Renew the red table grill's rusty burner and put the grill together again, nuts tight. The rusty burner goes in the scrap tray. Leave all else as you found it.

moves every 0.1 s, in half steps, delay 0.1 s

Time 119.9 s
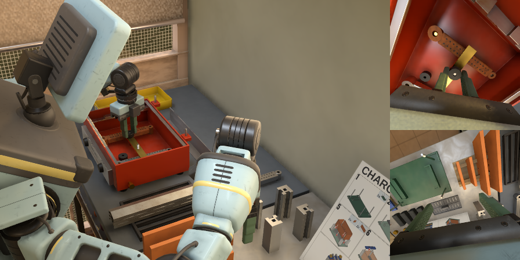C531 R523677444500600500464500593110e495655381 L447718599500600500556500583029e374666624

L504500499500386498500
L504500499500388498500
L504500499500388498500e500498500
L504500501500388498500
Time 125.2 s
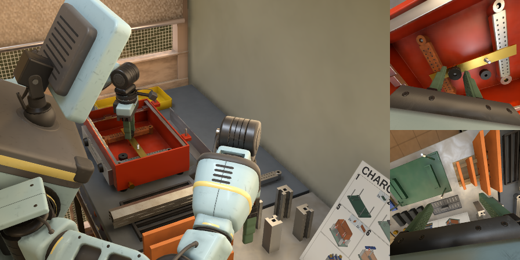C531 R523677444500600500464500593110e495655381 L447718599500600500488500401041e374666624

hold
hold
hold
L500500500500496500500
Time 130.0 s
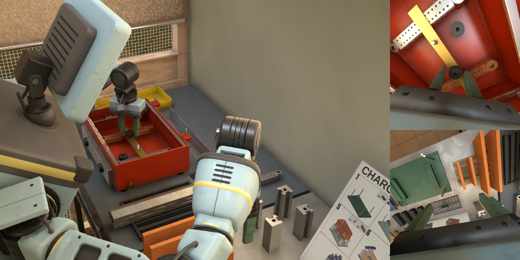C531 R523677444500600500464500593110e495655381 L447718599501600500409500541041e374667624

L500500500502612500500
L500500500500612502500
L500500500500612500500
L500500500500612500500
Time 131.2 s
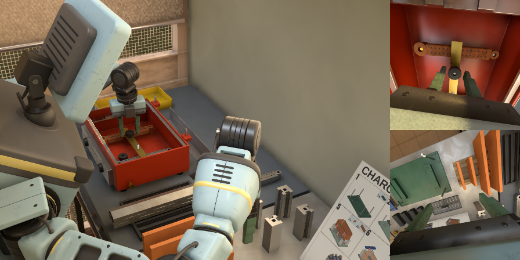C531 R523677444500600500464500593110e495655381 L447718599500600500597500522041e374666624

L500500500500612500500
L500500500500612500500e502496500
L500500500502612500500
L500500500502614500500
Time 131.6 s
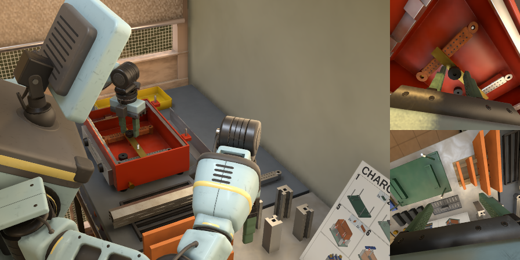C531 R523677444500600500464500593110e495655382 L447718599500600500583500444041e374666624

L500500500500614500500
L500500500500608500500
L500500500500584500500e500494500
L500500500500556500500
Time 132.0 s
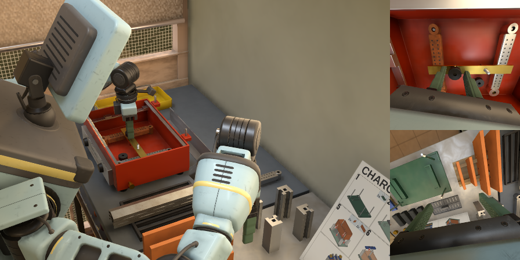C531 R523677444500600500464500593110e495655382 L447718599500600500514500401041e375667624

L500500500500528500500
hold
L500500500
L500500500500500500460
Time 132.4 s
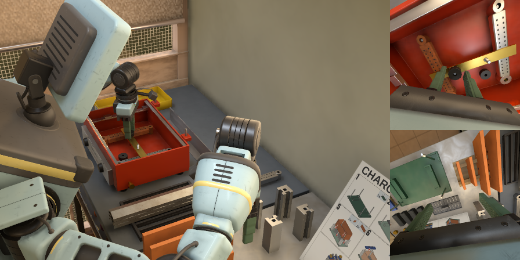C531 R523677444500600500464500593110e495655381 L447718599500600500488500401041e375666624

hold
hold
hold
L500500500500496500500
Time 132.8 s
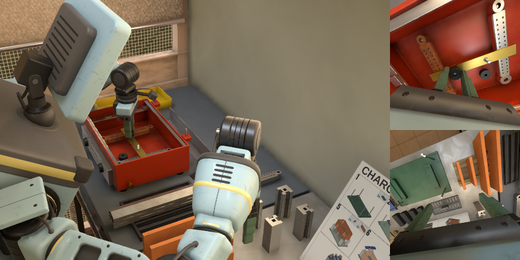C531 R523677444500600500464500593110e495655381 L447718599500600500488500401028e375666624

L500500500500482500500
L500500500500460500500
L500500500500430500500
L500500500500404500500
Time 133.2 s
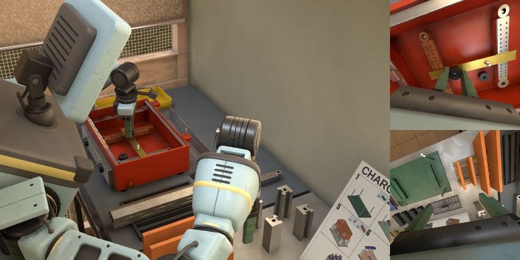C531 R523677444500600500464500593110e495655381 L447718599500600500503500400028e375666624

L500500500500390500500
L500498500500386500500
L500498500500388500500e502496500
L500498500500388498500
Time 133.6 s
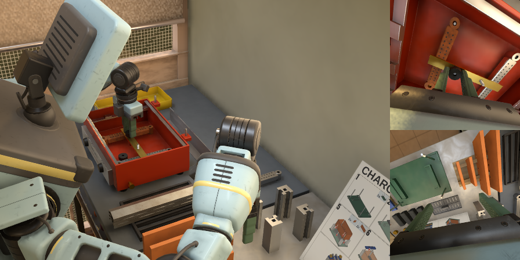C531 R523677444500600500464500593110e495655381 L447718599500600500571500430028e375667624

L502498500500388498500
L502498500500388498500
L502498500500388498500e502496500
L502498500500388498500
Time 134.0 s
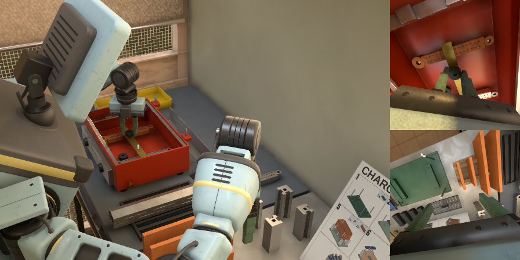C531 R523677444500600500464500593110e495655381 L447718599500600501600500505028e375667624

L502498500500388498500
L502498500500388498500
L502498500500388498500e498496500
L502498500500386498500
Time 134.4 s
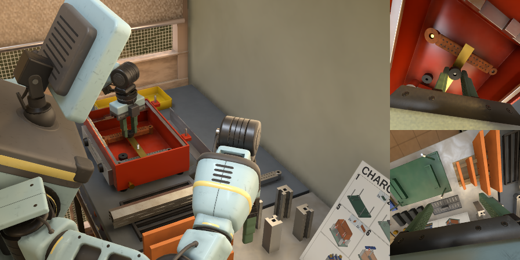C531 R523677444500600500464500593110e495655381 L447718599500600500564500577028e375667624

L502498500500386498500
L502498500500386498500
L502498500500388498500
L502498500500388498500e500494500
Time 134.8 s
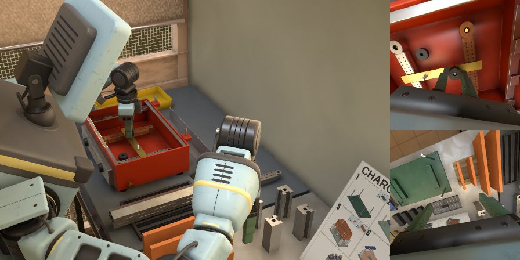C531 R523677444500600500464500593110e495655381 L447718599500600500486500599028e375666624

L502498500500388498500
L502498502500388498500
L502498502500388498500
L502498502500386498500
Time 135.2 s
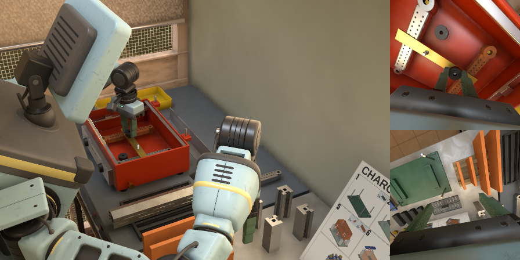C531 R523677444500600500464500593110e495655382 L447718599500600500418500557028e374666624

L502498502500388500500e502496500
L502498502500392500500
L502498502500414498500
L502498502502442500500
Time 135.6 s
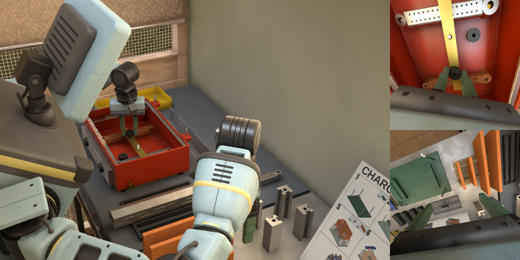C531 R523677444500600500464500593110e495655382 L447718599500600500402500479028e375666624

L502498502500470500500
hold
hold
L500498502500502498512
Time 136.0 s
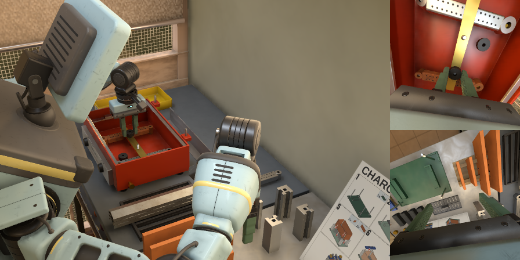C531 R523677444500600500464500593110e495655381 L447718599500600500412500453028e375666624

hold
L500500500
hold
L500502500500504500500
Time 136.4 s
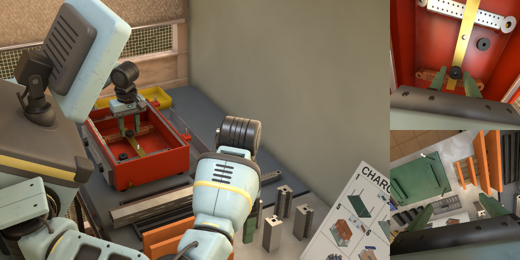C531 R523677444500600500464500593110e495655381 L447717599501600500411501454040e374666624

L500500500500518500500
L500500500502538500500
L500500500502570502500
L500500498500598502500e500494502
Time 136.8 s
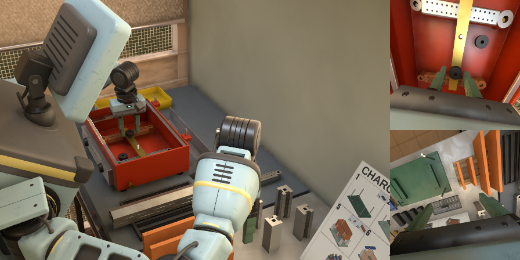C531 R523677444500600500464500593110e495655381 L447717599501600500406501467040e374666624

L500500500500610500500
L500500500500612500500
L500500500500612500500
L500500500500612500500
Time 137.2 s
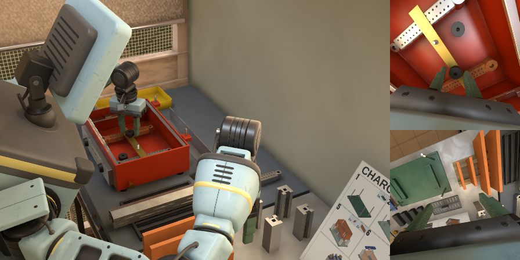C531 R523677444500600500464500593110e495655382 L447717599500600500409500541040e374666624

L500500502502612500500e498496500
L498502500502612500500
L500500500500612500500
L500500500500614500500
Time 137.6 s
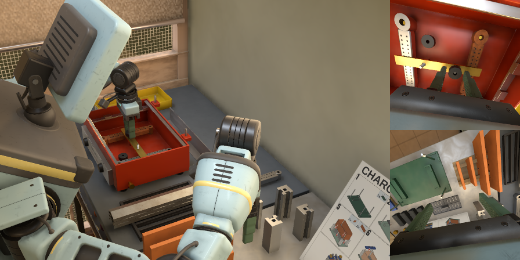C531 R523677444500600500464500593110e495655382 L447717599501600501469500595040e374666624

L500500500502614500500
L500500500502612500500e502496500
L500500500500612502500
L500498500500612500500
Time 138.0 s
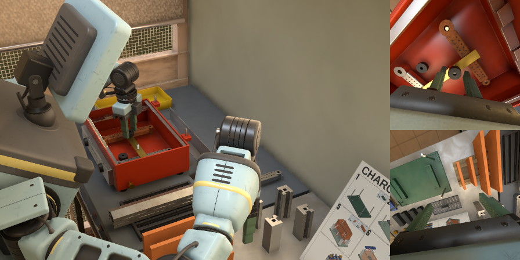C531 R523677444500600500464500593110e495655382 L447718599501600500549499587040e374666624

L500500500500612500500
L500500500502612500500
L500500500502612500500e504496499
L500500500500612500500
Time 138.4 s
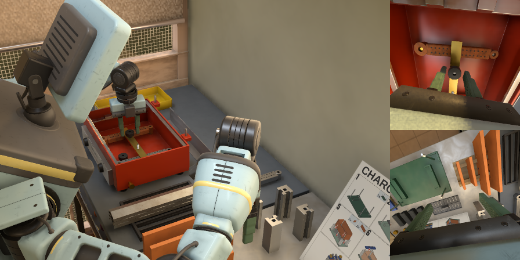C531 R523677444500600500464500593110e495655381 L447717599500600500598500522040e375667624

L500500500500612500500
L500500500500612500500
L500500500502612500500
L500500500502612500500e502494500
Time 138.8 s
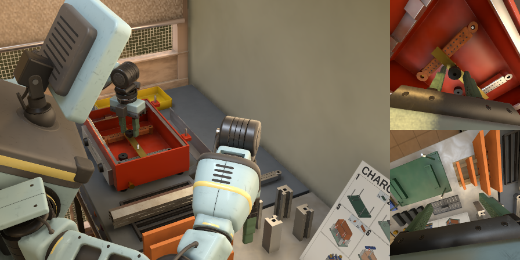C531 R523677444500600500464500593110e495655382 L447717599500600500582500443040e375666624

L500500500500612500500
L500500500500608500500
L500500500500584500500
L500500500500556500500
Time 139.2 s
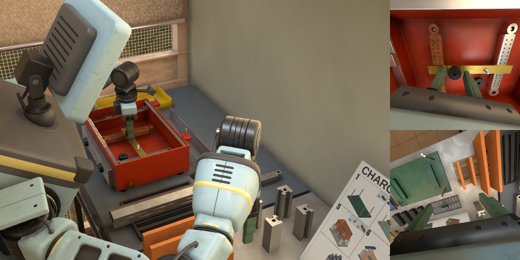C531 R523677444500600500464500593110e495655382 L447717599500600500515500401040e375666624

L500500500500530500500
hold
hold
L500500500500498500460
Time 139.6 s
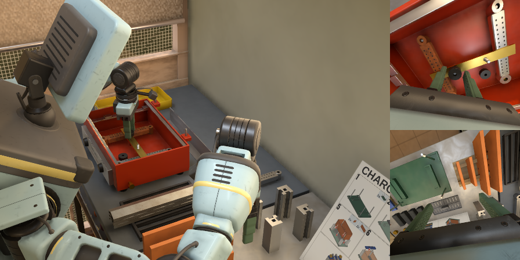C531 R523677444500600500464500593110e495655382 L447717599500600500488500401040e375666624

hold
hold
hold
L500500500500498500500
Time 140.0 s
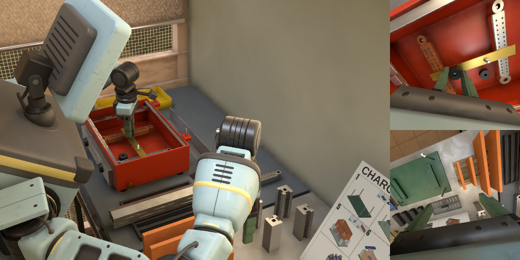C531 R523677444500600500464500593110e495655382 L447717599500600500488500401029e375666624

L500500500500482500500
L500500500500460500500
L500500500500428500500
L500500500500402500500e502496500
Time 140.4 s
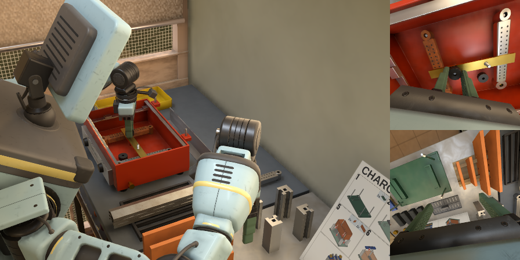C531 R523677444500600500464500593110e495655382 L447717599500600500509500400029e375666624

L500500500500390500500
L500500500498388500500
L500500500498388500500
L500500500500388500500e500498500
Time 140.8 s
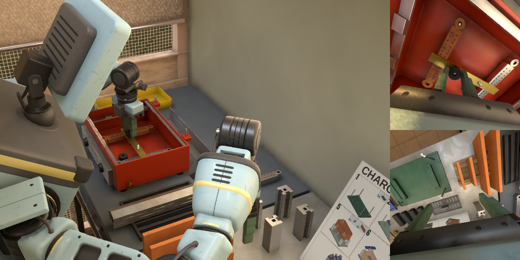C531 R523677444500600500464500593110e495655381 L447717599500600501578500437029e375666624

L500500498500388498500
L502500498498388498500
L502500498498388498500
L502500500500388498500e500496500
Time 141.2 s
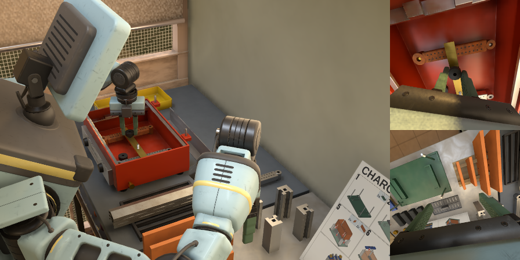C531 R523677444500600500464500593110e495655381 L447717600500600501599500515029e375666624

L502500500500388498500
L502500500500388498500
L502500500500388498500
L502500500500388498500
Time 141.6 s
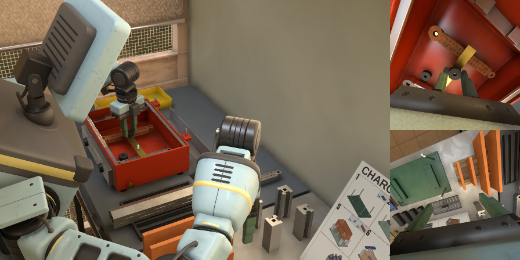C531 R523677444500600500464500593110e495655381 L447717599499600500556500583029e375666624

L504500499500386498500e500496500
L504500499500386498500
L504500499500388498500
L504500499500388498500
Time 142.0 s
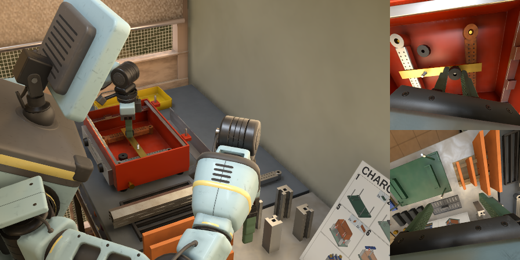C531 R523677444500600500464500593110e495655381 L447717599499600500476500597029e375666624

L502500502500388498500e498496500
L502500502500388498500
L502500502502388498500
L502500502502386498500
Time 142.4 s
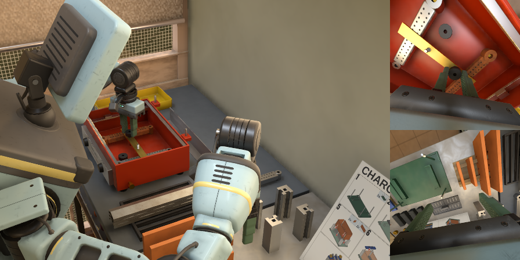C531 R523677444500600500464500593110e495655381 L447717599500600500413500548029e374666624

L502500502500386500500
L502500502500392500500e502496500
L502500502502416500500
L502498502502442500500
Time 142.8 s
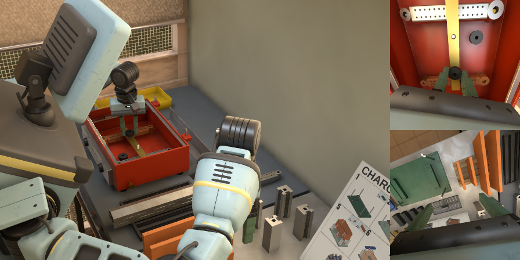C531 R523677444500600500464500593110e495655382 L447717599500600500404500471029e375666624

L500496502500470500500
L500492502
L500490502
hold
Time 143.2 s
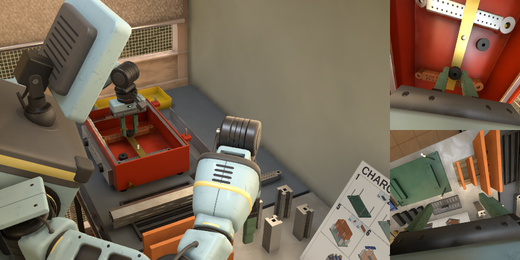C531 R523677444500600500464500593110e495655381 L447717599500600500411500454029e374666624

hold
L500490502502500500512
hold
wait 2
L500502500500512500500
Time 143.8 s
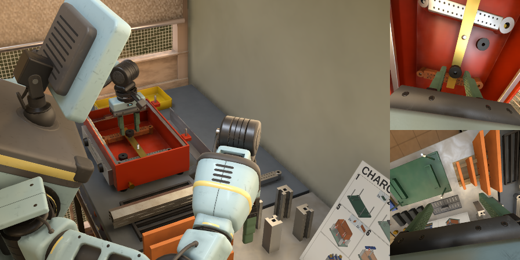C531 R523677444500600500464500593110e495655382 L447716599500600501412501453041e374666624

L500502500500528500500
L500502500500556500500
L500500500500586500500
L500500500500604500500e500496500
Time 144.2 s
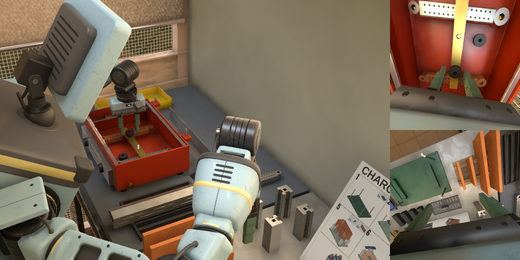C531 R523677444500600500464500593110e495655381 L447716599500600500404501474041e374666624

L500502500500610500500
L500500500500612500500
L500502500502612502500
L500502500502612500500
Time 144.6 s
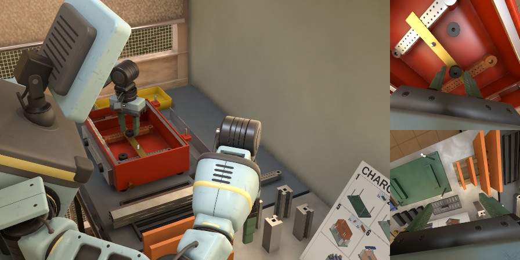C531 R523677444500600500464500593110e495655381 L447716599500600500414500550041e374666624

L500502500500614500500e500496500
L500500500500612500500
L500500500500612500500
L500502500502612500500
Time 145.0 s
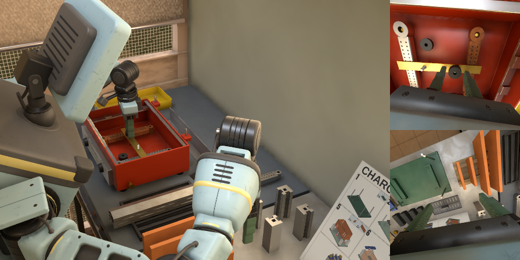C531 R523677444500600500464500593110e495655381 L447716599501600500479500598041e374666624

L500500500502612500500
L500500500500614500500e502496500
L500502500500612502500
L500500500502612500500
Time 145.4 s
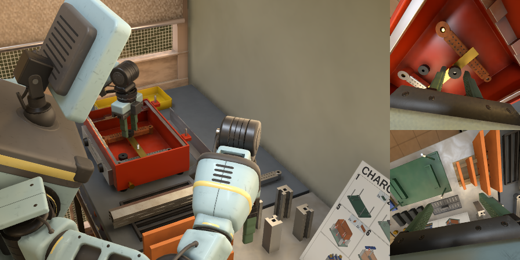C531 R523677444500600500464500593110e495655381 L447717599500600500558500581041e374666624

L500502500502612500500
L500500500500612500500
L500500500500612500500e500496500
L500502500500612500500
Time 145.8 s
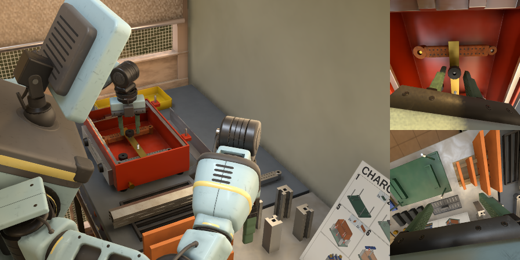C531 R523677444500600500464500593110e495655381 L447717599500600500599500512041e375666624

L500502500502612500500
L500502500502612500500
L500500500500612500500
L500500500500612500500e500494500
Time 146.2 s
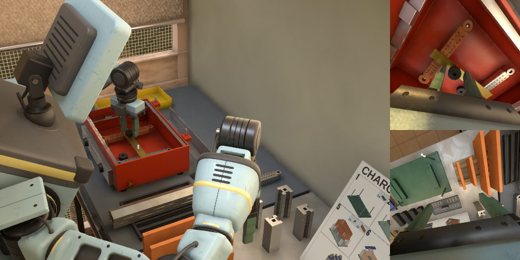C531 R523677444500600500464500593110e495655381 L447717599500600501576500435041e375666624

L500500500500612500500
L500500500500598500500
L500502500500572500500
L500502500500542500500
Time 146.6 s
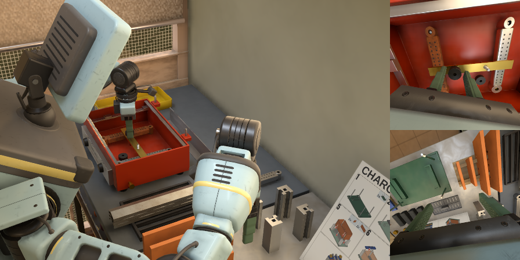C531 R523677444500600500464500593110e495655382 L447717599500600500507500400041e375666624

hold
L500498500500504500500
hold
L500500500500500500460
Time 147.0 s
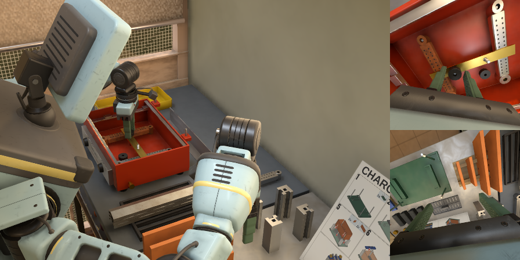C531 R523677444500600500464500593110e495655382 L447717599500600500488500401041e375666624

hold
hold
hold
hold
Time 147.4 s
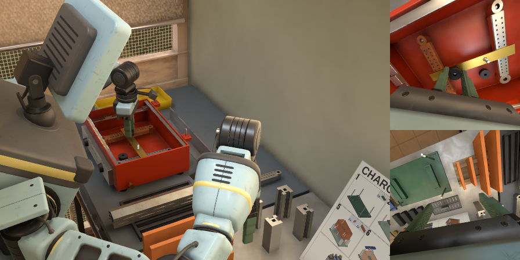C531 R523677444500600500464500593110e495655382 L447717599500600500488500401029e375666624

hold
L500500500500490500500
L500500500500472500500
L500500500500444500500
L500500500500414500500
